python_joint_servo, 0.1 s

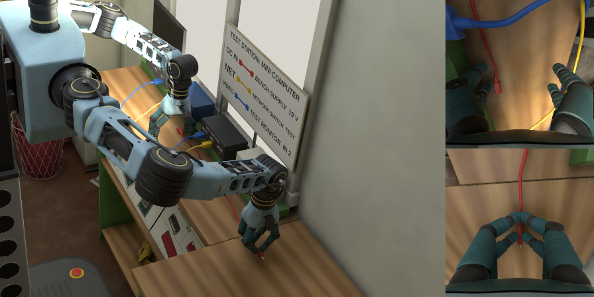R joints 91 82 -112 98 88 -69 19, 417 -453 34, 0 1 -100, 100 -5 0, 0, tips 19 -3 131, 19 6 132, -19 10 130, -19 -10 130. L joints 67 25 -86 95 74 -88 67, 418 52 21, -10 1 -100, -99 5 10, 97, tips 19 57 131, 19 -56 131, -19 -57 131, -19 56 131. Torso joints 665. Base. Camera -293 -1398 1168, 42 69 -59, 88 -46 10
right.servo_j([1.597, 1.434, -1.959, 1.705, 1.530, -1.208, 0.330])
right.gripper.move(0.000)
right.move_thumb(0.019, -0.003, 0.131)
right.move_index(0.019, 0.006, 0.132)
right.move_middle(-0.019, 0.010, 0.130)
right.move_ring(-0.019, -0.010, 0.130)
left.servo_j([1.167, 0.441, -1.502, 1.664, 1.287, -1.540, 1.164])
left.gripper.move(0.097)
left.move_thumb(0.019, 0.057, 0.131)
left.move_index(0.019, -0.056, 0.131)
left.move_middle(-0.019, -0.057, 0.131)
left.move_ring(-0.019, 0.056, 0.131)
torso.move(0.665)
base.move(0.000, 0.000, 0.000)

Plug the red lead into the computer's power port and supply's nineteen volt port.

right.move_thumb(0.019, 0.035, 0.098)
right.move_index(0.019, -0.042, 0.077)
right.move_middle(-0.019, -0.036, 0.083)
right.move_ring(-0.019, 0.037, 0.082)
left.servo_j([1.164, 0.442, -1.504, 1.665, 1.282, -1.535, 1.164])
left.gripper.move(0.098)
left.move_middle(-0.019, -0.056, 0.131)
left.move_ring(-0.019, 0.057, 0.131)
